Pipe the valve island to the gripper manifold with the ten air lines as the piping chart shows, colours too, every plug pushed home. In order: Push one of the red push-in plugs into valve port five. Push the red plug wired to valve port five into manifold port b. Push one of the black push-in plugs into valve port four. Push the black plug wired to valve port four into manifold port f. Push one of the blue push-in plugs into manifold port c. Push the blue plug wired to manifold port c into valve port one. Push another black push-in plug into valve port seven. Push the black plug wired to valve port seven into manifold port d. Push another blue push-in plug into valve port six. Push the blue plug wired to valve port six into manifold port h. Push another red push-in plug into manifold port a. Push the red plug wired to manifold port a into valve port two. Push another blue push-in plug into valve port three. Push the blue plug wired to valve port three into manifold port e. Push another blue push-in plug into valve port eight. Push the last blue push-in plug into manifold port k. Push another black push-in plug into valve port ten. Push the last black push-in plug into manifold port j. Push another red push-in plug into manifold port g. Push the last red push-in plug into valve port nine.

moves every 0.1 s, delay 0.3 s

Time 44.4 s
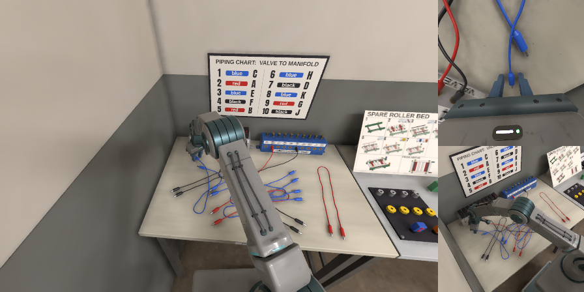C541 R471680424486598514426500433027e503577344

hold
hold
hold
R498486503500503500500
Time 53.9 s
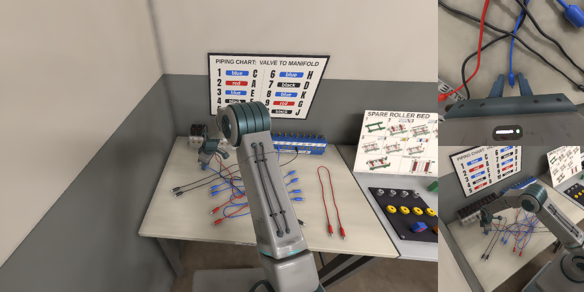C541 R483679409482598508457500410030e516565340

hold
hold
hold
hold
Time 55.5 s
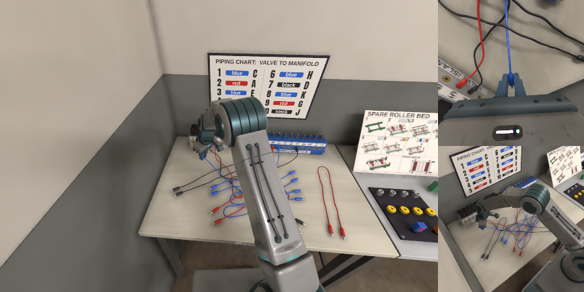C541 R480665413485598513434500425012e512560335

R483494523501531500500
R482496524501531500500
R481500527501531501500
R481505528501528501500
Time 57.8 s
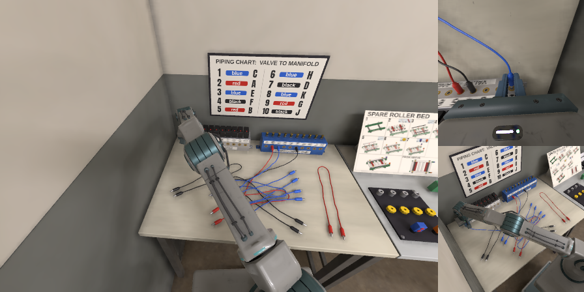C541 R464670438502598521400500508012e490592344

R500500510
R500500510
hold
R499500502
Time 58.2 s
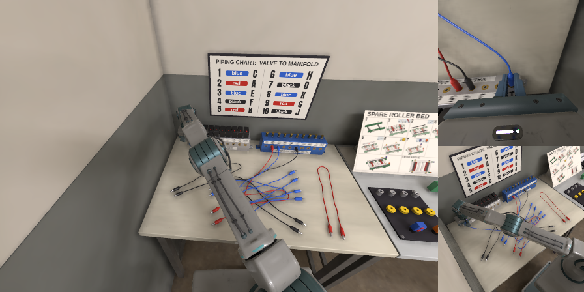C541 R465670441502598520400501509012e492599348

R499500498
hold
R499500498
hold
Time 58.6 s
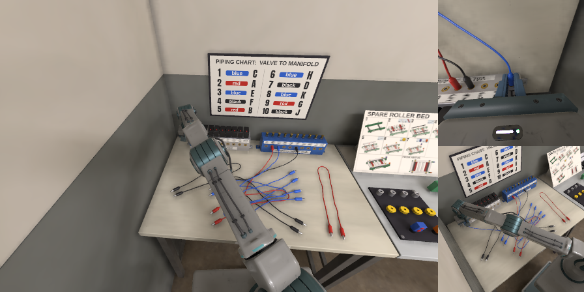C541 R465670441502598521400500509012e493600348

hold
R500500498500500500510
R500500498500500500509
hold
hold
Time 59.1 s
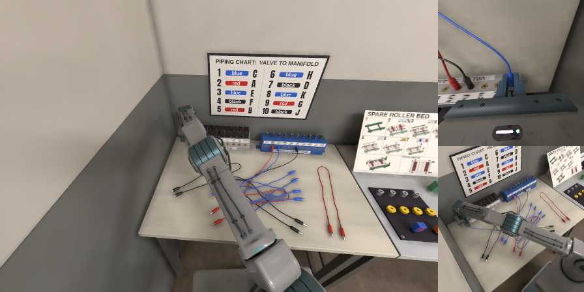C541 R465670441502598522400500508012e492597346

R500492496500499500500
R499478489500498500500
R497470479500490500509
R497474467500477500500
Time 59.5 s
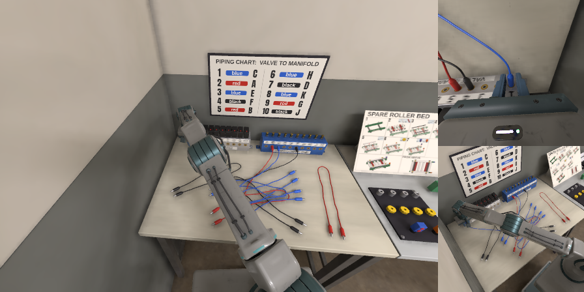C541 R465670440502598522400500508021e492597346

R496483461499468500500
R495489460499465500500
R496495463499465499500e512466482
R496498465500465499500
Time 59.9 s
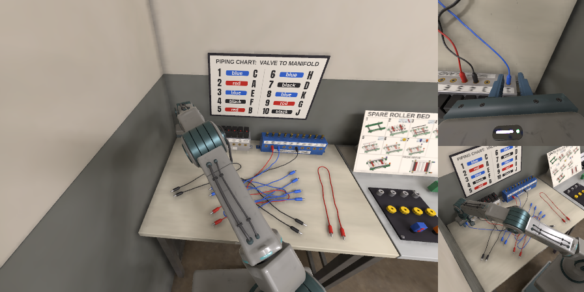C541 R463659430496598522401500484030e491579338

R495500466500465500500
R496500467499465500500
R497501468499465500500
R497502467499465500500
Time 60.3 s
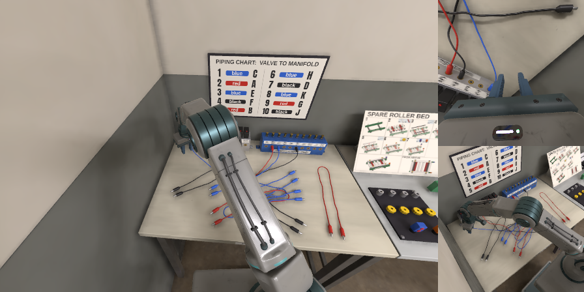C541 R461657414487598517423501436030e497563330

R497502467499465499500
R497503466500465499500
R497504465500465500500
R498506464499465500500
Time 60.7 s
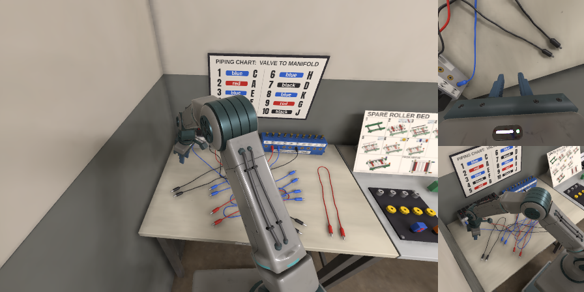C541 R459658399480598507466500406030e505556328

R498507463500466499500
R497509461500467499500
R498510463499473500500e501495495
R499509470499483500500e499496494
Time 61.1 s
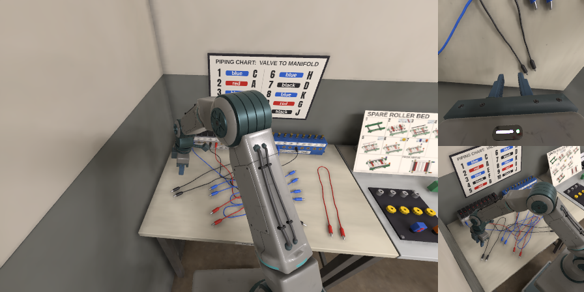C541 R458660384480598496519500402030e510552326

R498507480500492500500
R499503491
hold
hold
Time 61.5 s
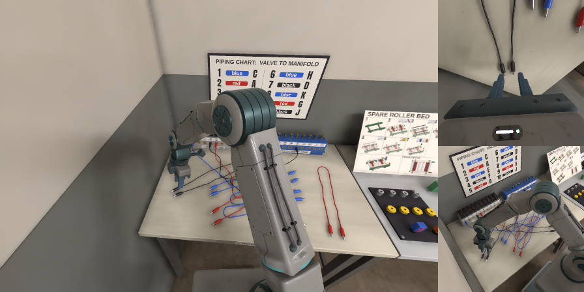C541 R457664369483598490551500414030e512550324

hold
R499512500500501500490
R498524501
R498528501500501500500
R499525501500502500500
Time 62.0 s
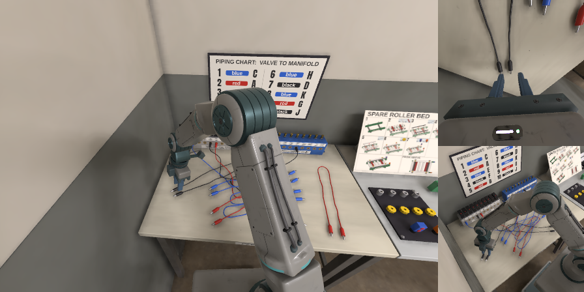C541 R457664368483598490551500414030e511549324

R500520499
R500515500
R500508500
R500504500
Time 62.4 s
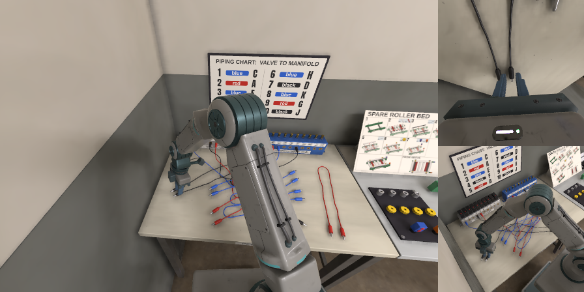C541 R456675369483598490550500413020e509555329

hold
hold
R500501500500500500480
hold
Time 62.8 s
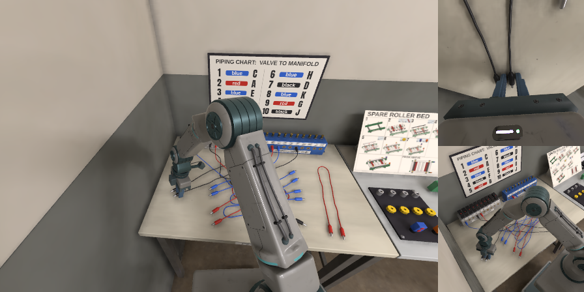C541 R456680369483598490549500413020e508557331

hold
hold
hold
hold
hold
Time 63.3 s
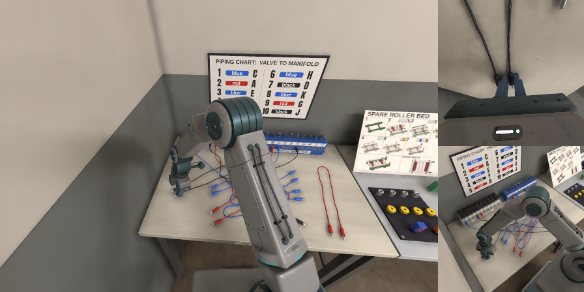C541 R456679369483598490549500413012e508557331

R502484502500502500500
R506467506500506500500
R514456514500517500500
R522455524500527500500
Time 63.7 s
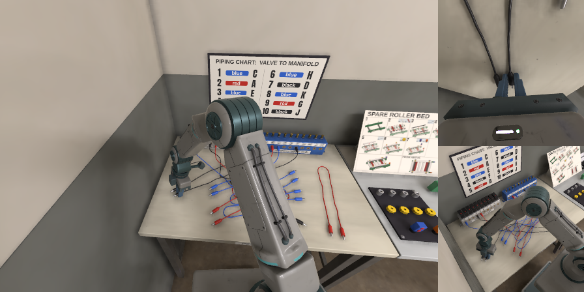C541 R456679369483598490549500413012e508557331

R528463532499533500500
R531473535499535500500
R531482536500536500500
R531486535501536500500
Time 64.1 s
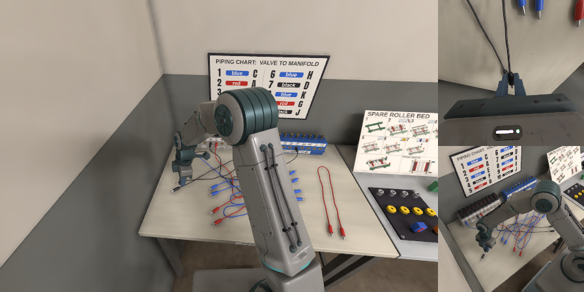C541 R462663375481598495527500404012e513548323

R531489534500535500500e497500499
R531490535500535499500e494503502
R530493535500536499500
R531495535500536500500
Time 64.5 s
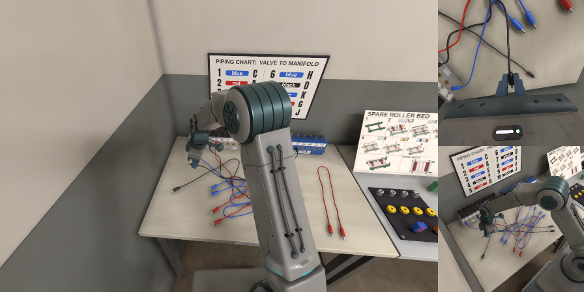C541 R475653390481598505473500404012e516545321

R532497536500535500500
R533499537500535500500
R534502538500536499500
R536506540500535499500
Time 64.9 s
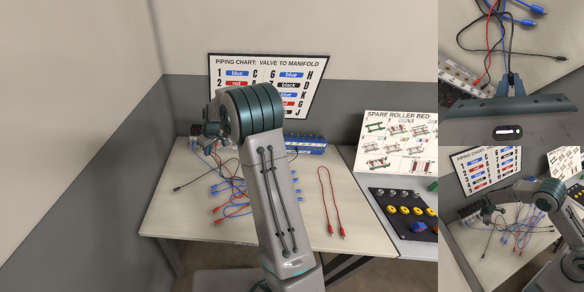C541 R489650405486598514427499432012e514548323

R533516539501533500500
R528526535501529500500
R517533522500518500500
R506535510500508500500
